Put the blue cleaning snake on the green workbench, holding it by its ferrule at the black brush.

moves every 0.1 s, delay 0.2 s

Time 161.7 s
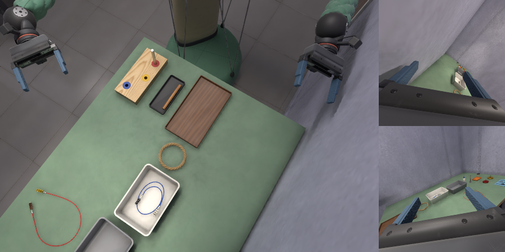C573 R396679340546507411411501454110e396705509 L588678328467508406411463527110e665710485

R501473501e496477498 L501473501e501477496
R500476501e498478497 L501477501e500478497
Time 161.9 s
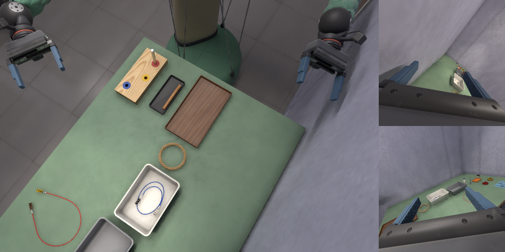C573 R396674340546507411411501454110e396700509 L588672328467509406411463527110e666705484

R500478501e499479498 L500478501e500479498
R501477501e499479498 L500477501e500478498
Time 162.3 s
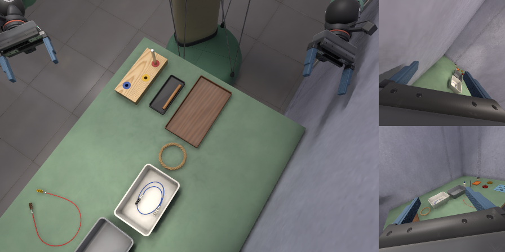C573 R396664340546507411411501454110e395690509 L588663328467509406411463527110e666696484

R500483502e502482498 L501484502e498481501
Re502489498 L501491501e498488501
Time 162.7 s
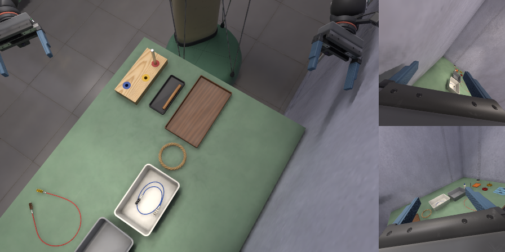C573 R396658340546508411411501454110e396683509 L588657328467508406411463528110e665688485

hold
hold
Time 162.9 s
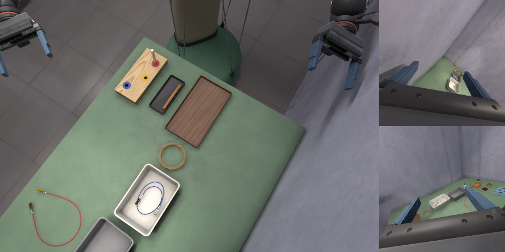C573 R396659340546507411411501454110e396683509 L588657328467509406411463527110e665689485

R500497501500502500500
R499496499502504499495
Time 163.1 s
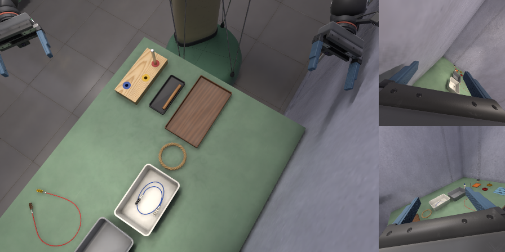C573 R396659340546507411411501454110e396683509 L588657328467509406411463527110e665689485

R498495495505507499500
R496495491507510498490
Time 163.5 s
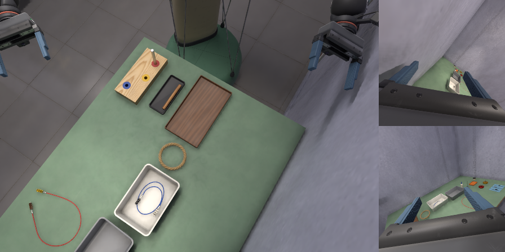C573 R395657337537513408407505463100e390677510 L588657328467509406411463527110e665688485

R497496485508515497500e511520478
R497496484508515496494e536544466
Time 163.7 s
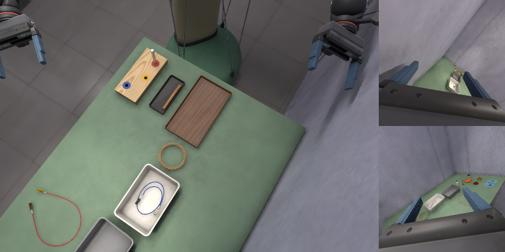C573 R394657334529518406404509473095e386675509 L588657328467509406411463527110e665689485

R497497487506512497500e554556458
R498498490505510498500e564557452
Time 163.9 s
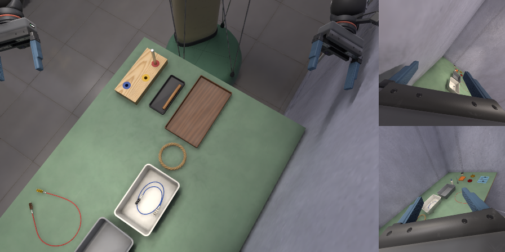C573 R393657330519522404402513484089e393683502 L588657328467509406411463527110e665689485

R498499492505509498500e564549450
R499499492504508497495e562541448
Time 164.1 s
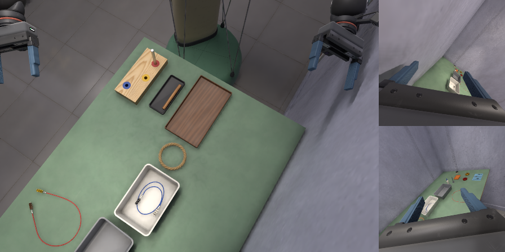C573 R392656328512525404401515492089e406696493 L588657328467509406411463527110e665689485

R498499491504509497500e563535443
R499501489505510497500e567530436
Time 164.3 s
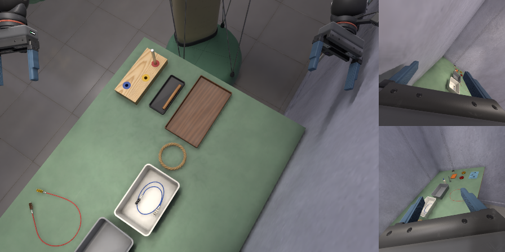C573 R392656326507528404402517498084e419704483 L589657328467509406411463527110e665689485

R499500487506510497495e566522434 L500498502
R500501485506511497500e566515431
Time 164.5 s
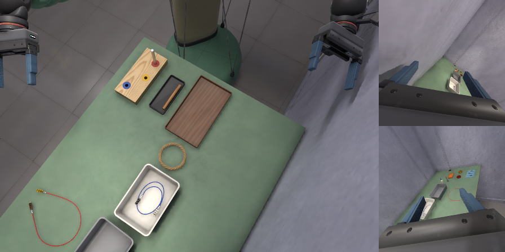C573 R391657323500531405402520506084e433711470 L588657328467509406411463527110e665689485

R500501484506513496500e567508429
R500503483507515495494e569501427
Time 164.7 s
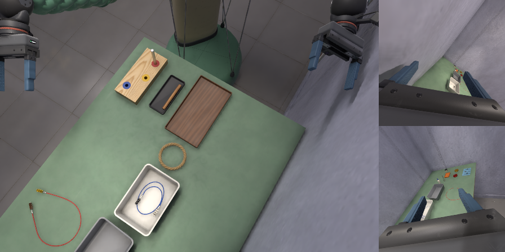C573 R391658320494536407403522514079e447714457 L588657328467509406411463527110e665689485

R501504480507515495500e569492426
R502505478508516495494e571484425
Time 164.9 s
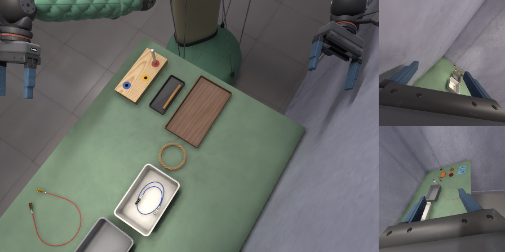C573 R391659316486540410406524525073e461715442 L588657328467509406411463527110e665689485

R502506477508517495500e569477429
R503507476507517494493e568470432
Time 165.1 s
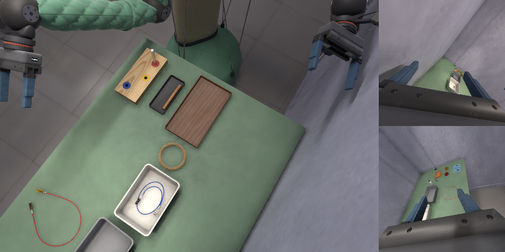C573 R392660311478546414411526537067e476712427 L588657328467509406411463527110e665689485

R505509475507516494500e568463435
R506510474507516494493e567455438
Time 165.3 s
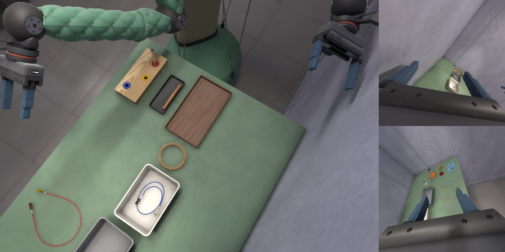C573 R392662306470551420418528549060e490706412 L588657328467509406411463527110e665689485

R507512474507515494500e565449442
R507512476507514495491e559445447
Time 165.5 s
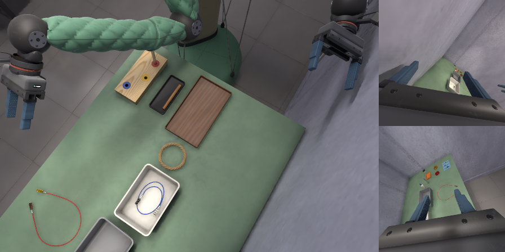C573 R393665300464557426425530559053e504697399 L589657328467509406411463527110e665689485

R508512477506513496500e555442452
R509512479506512496500e549440457
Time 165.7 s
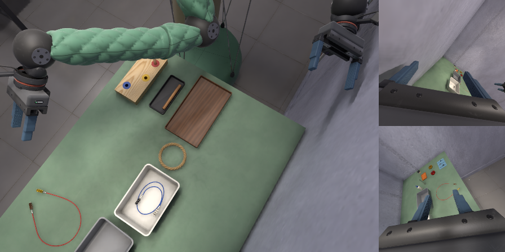C573 R395668294460562433433530568044e516686388 L589657328467508406411463527110e665689485

R510514479506511496490e545433457
R510514480505510496500e538432461
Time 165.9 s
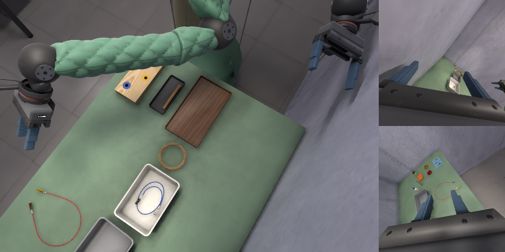C573 R397671289456566439440529574044e526674379 L589657328467508406411463527110e665689485

R510514481504508497500e531433465
R510514482505507497500e524432467
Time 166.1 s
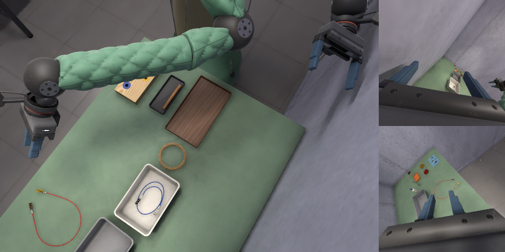C573 R400674285455570444446528579034e534659371 L589657328467508406411463527110e665689485

R511515482505507497496e518428467
R513516482505506497500e513428470
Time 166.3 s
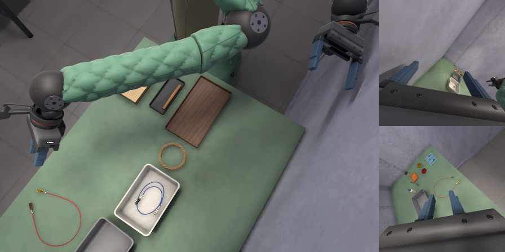C573 R402678281454572449451527583034e540645364 L589657328467508406411463527110e665689486

R515518482505505497500e506429472
R516519482504505497500e497425471
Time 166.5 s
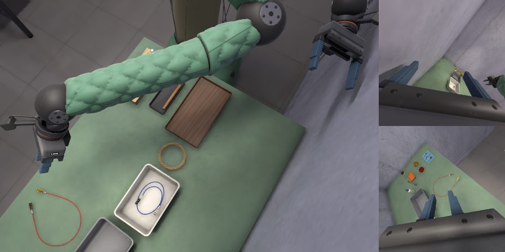C573 R405681277453575453455525586030e543630358 L589657328467508406411463527110e665689486

R520522482505503497500e491422472
R524525482506501497500e480424472
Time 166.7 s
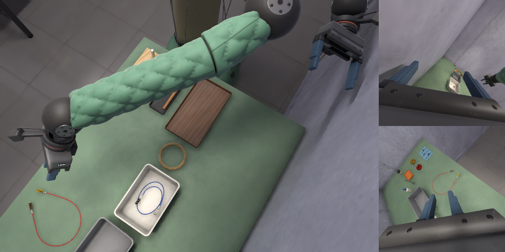C573 R409686272453577457459524588030e543614352 L589657328467508406411463527110e665689486

R529529481506499497500e474430475
R534532482506497498500e472448480
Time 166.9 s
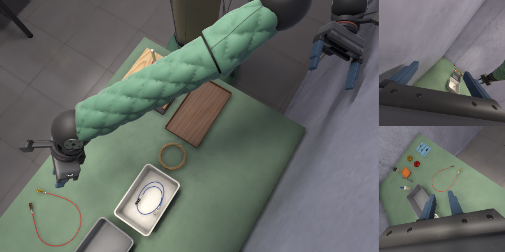C573 R414692268455580461460521589030e540598346 L589657328467508406411463527110e665689486

R538535485506493499500e478470487
R539534490506489501500e494499497
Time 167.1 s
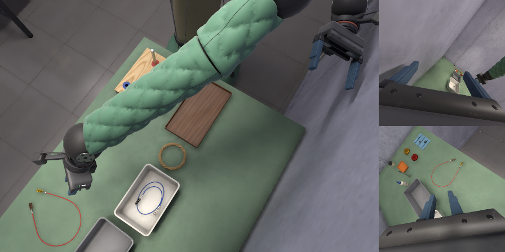C573 R421699264456582463458517589030e535586342 L589657328467508406411463527110e665689486

R540535495505487502500
R542534499505484503500
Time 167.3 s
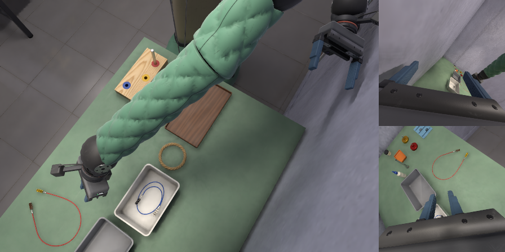C573 R429706261459583464451513586030e534584342 L589657328467509406411463527110e665689486

R539531504504483503500
R537529507503482504500
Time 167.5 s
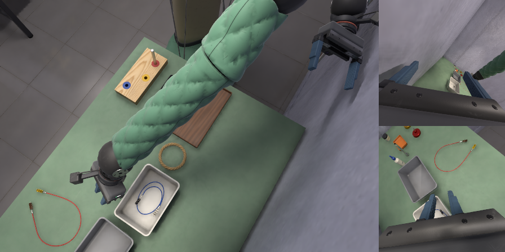C573 R438714260461584462442509581030e538590344 L589657328467508406411463527110e665689486

R531524508502484504500
R524519508501487504500
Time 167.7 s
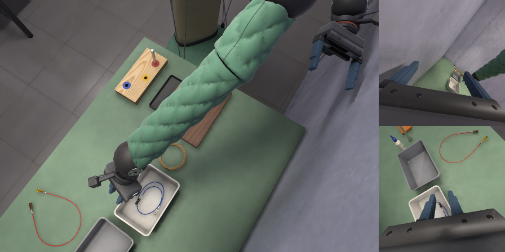C573 R447720261464584459431505572030e545598349 L589657328467508406411463527110e665689486

R517513507501489503500
R509508505500493502500
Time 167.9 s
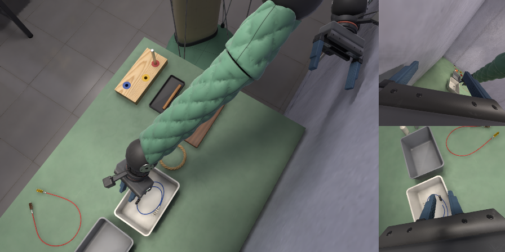C573 R453725262465583457424502565030e550605354 L589657328467508406411463527110e665689486

R505504503500496501500
R502503502
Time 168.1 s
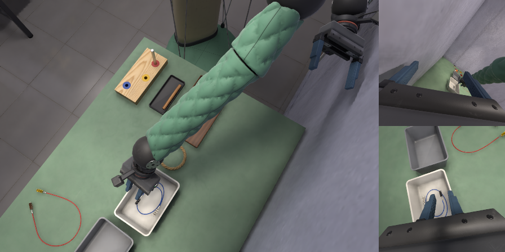C573 R455726263466583455420500560030e552609357 L589657328467508406411463527110e665689486

R501501502500498500500
R500500502
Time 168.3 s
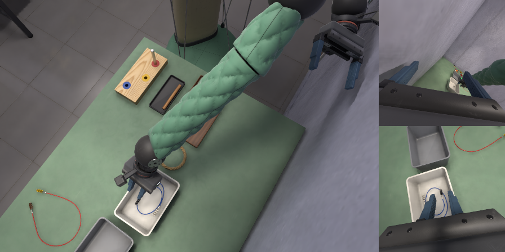C573 R456727264467583455419500559030e553610357 L589657328467508406411463527110e665689486

hold
R499499501
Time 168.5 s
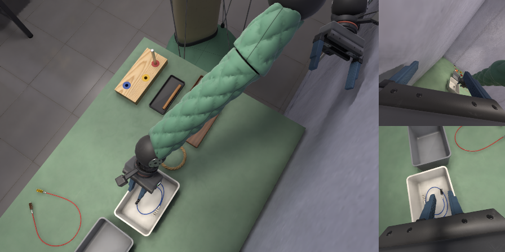C573 R456728264467583454419500558030e553611358 L589657328467508406411463527110e665689486

hold
hold
hold
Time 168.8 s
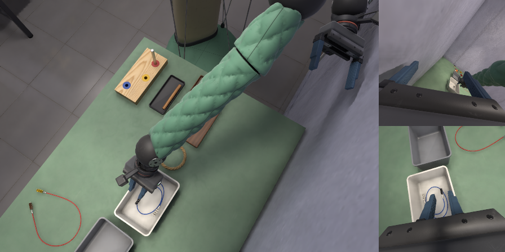C573 R457728264467583454419500558030e553611358 L589657328467508406411463527110e665689486

R498499502
R497498502
hold
R498499502
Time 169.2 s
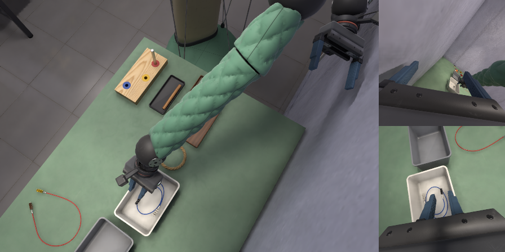C573 R456727264467583454419500558030e553611358 L589657328467508406411463527110e665689486

hold
R499500501500500500495
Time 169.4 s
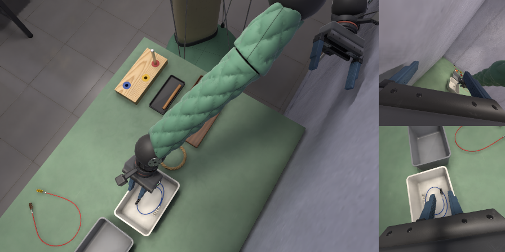C573 R456727264467583454419500558030e553611358 L589657328467508406411463527110e665689486

R499502499
R498505498500500500484
R498512496
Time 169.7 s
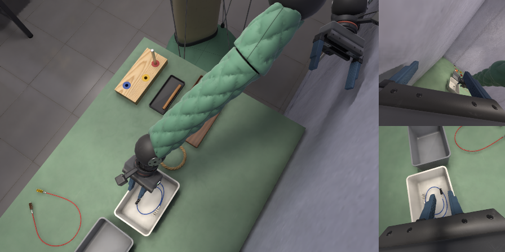C573 R456727264467583454419500558026e553611358 L589657328467508406411463527110e665689486

R499520494
R499527495500501499500
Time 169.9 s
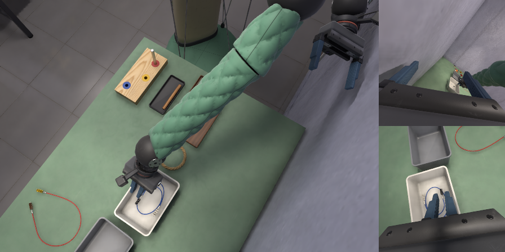C573 R456729263467583454419500558014e552613357 L589657328467508406411463527110e665689486

R498531498e482519493
R499527501500500500500e486521497
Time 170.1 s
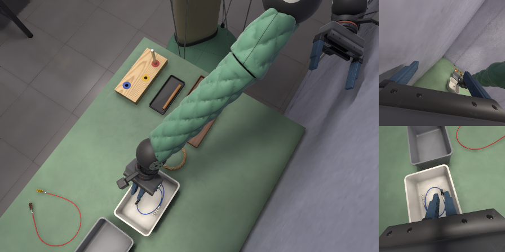C573 R456734261467583454419500558014e549615356 L589657328467508406411463527110e665689486

R499523502
R499515501
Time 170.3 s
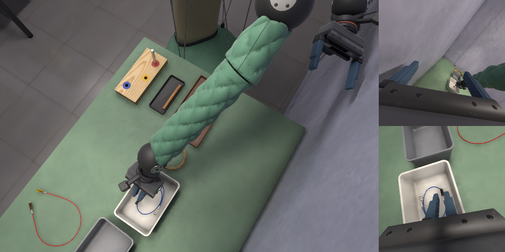C573 R456741261467583455419500559014e547620356 L589657328467508406411463527110e665689486

R498510502
R499506502
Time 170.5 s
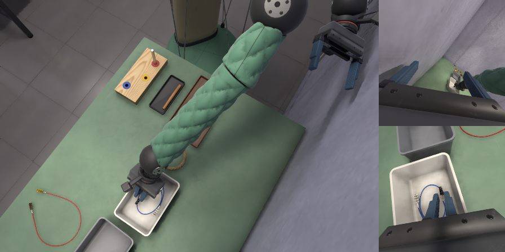C573 R456745261467583455419500559014e546623356 L589657328467508406411463527110e665689486

hold
hold
